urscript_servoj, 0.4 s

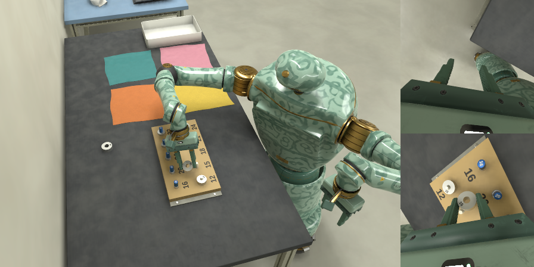R joints 115 58 -81 113 -106 93 -9, 551 -199 70, 13 37 -92, 60 -77 -22, 38. L joints 141 65 -92 118 164 -135 87, 460 300 153, -1 1 -100, -34 -94 0, 57. Torso joints 119. Base. Camera 1147 354 1078, -53 -44 -72, -64 77 0
servoj([1.9987, 1.0138, -1.4197, 1.9655, -1.8467, 1.6223, -0.1510]) # right
rq_move(167) # right
servoj([2.4611, 1.1287, -1.6093, 2.0592, 2.8667, -2.3590, 1.5166]) # left
rq_move(122) # left
set_torso([0.119])
set_base([0.000, 0.000, 0.0000])

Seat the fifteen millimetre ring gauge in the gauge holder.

servoj([1.8979, 1.1581, -1.3406, 2.1202, -1.8171, 1.3786, -0.2097]) # right
rq_move(190) # right
set_base([0.000, 0.000, 0.0003])
